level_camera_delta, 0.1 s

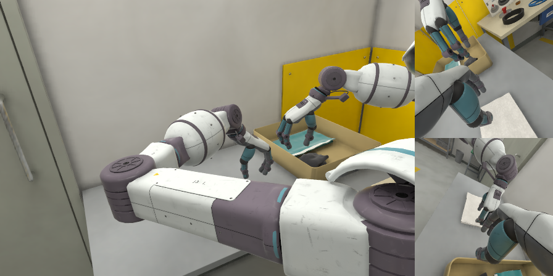R 285 523 983, -1 100 -1, -100 -1 -8, 46, tips 22 25 153, 30 91 155, 6 91 155. L 124 609 939, -8 100 -4, -90 -9 -42, 56, tips 21 -20 153, 30 -96 154, 6 -96 154. Base. Camera 704, -4 44 90, 100 8 0

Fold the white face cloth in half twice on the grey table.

R500500500500500500499t500500500m500501500 L500510500500500500501t500500500i500500500m500500500 B500500500
